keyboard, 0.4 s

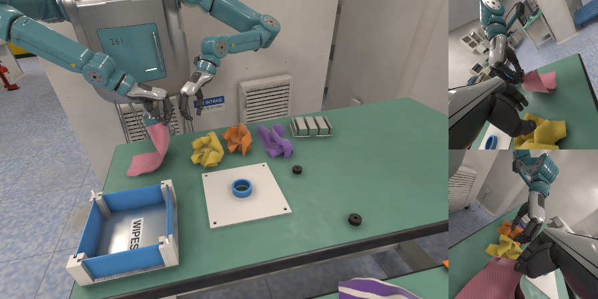R -216 357 689, 13 99 2, 98 -14 15, 0, tips 14 38 124, 17 51 125, 4 46 125. L -133 371 746, -5 100 -6, 63 8 77, 32, tips 15 -23 124, 21 -70 125, 4 -70 125. Base. Camera 503, -5 57 82, 100 8 0

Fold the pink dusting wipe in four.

R> a4 f26 s1 l1 L> x1
